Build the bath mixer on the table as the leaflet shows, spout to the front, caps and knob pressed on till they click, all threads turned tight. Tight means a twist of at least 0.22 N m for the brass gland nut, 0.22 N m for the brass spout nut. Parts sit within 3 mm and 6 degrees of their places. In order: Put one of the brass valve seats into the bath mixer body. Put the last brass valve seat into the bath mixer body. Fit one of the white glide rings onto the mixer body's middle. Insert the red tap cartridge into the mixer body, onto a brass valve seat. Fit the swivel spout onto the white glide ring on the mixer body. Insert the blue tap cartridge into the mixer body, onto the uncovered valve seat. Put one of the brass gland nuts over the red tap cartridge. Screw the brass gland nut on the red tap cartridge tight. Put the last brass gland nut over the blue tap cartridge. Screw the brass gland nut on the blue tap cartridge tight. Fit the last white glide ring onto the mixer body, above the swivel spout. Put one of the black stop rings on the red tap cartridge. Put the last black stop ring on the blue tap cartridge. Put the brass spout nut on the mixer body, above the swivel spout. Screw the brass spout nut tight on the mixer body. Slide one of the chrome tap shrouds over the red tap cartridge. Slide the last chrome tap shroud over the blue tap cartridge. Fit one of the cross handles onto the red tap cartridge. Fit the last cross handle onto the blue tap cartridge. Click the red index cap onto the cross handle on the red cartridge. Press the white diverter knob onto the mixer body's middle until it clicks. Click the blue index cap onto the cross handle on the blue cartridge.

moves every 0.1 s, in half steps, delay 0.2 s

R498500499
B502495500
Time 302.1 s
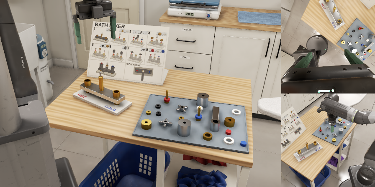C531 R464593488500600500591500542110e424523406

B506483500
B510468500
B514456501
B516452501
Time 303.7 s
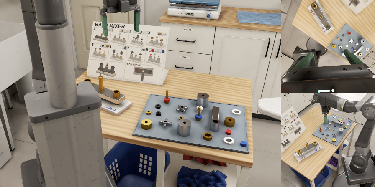C531 R485593508500600500591500542110e444523425

R555558497500526500460
R566572496500532500500
R573578493500536500460
R573578493501538498464
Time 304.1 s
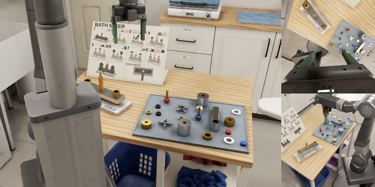C531 R494603507500600500596500528082e446523429

R575578492500538497500
R575578492498536499500
R575578492501536498500
R575578492501536498500
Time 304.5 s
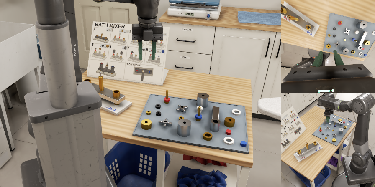C531 R510620506500600500600500500035e454525440

R573576491501536498500
R573578491500538497500
R571578489498538499500
R570578491500536500500
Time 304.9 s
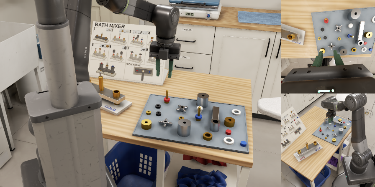C531 R527638504500600500596500473035e466530451

R567578491501534498500
R557576491501532498500
R535562493501522498500
R515544497501512498500
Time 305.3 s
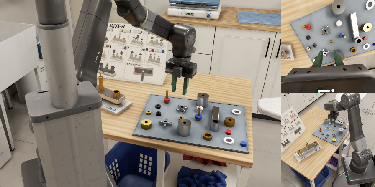C531 R542655502500600500585500448035e480539460

R503522500
hold
hold
hold
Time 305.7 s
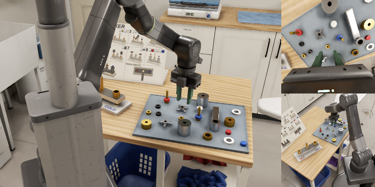C531 R546664502500600501581500441035e487544464

hold
hold
R496496499
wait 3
R495516496497500500500
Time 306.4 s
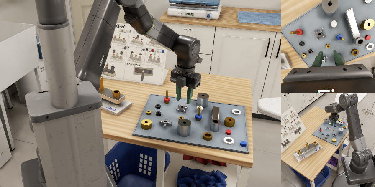C531 R546663502500600501581500441035e486544464

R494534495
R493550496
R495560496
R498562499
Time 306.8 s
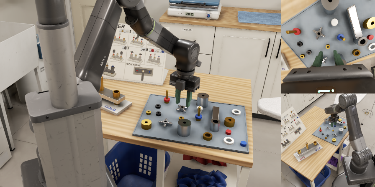C531 R545668501500600499581500441035e488545466

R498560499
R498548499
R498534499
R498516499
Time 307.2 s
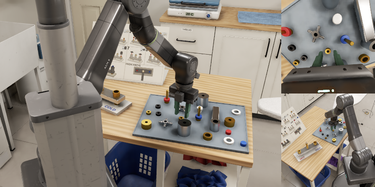C531 R545682501500600499581500441035e493551471

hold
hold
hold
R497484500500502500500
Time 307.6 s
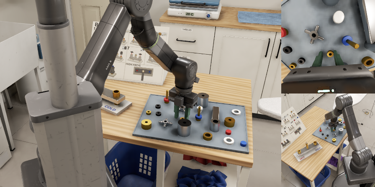C531 R545685501500600499581500441035e495554473

R497472500
R498470499
R498474499
R500484500503500500500
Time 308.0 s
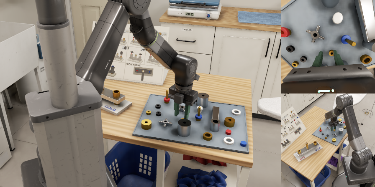C531 R545682501500600499580500440035e493552472

hold
R498500499500500500500
hold
R500496497
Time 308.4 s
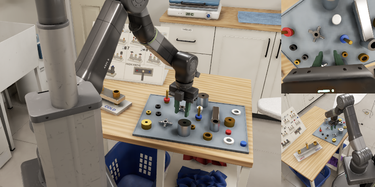C531 R545679501500600500580500441035e492550470

R509490486
R520484470
R531478453
R536478441
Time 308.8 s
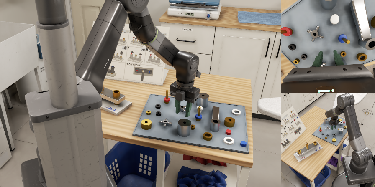C531 R546678499500600500580500441035e492550470

R534490447
R523506460
R512518479
R502524491
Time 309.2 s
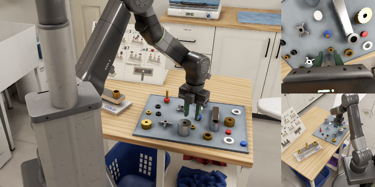C531 R554675489500600500580500441035e496548463

R500516497
R498504499
hold
hold
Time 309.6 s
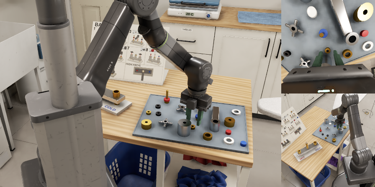C531 R555679487500600500580500441035e499550463

R497512500
R496526502
R496528502
R497522500
R497512500
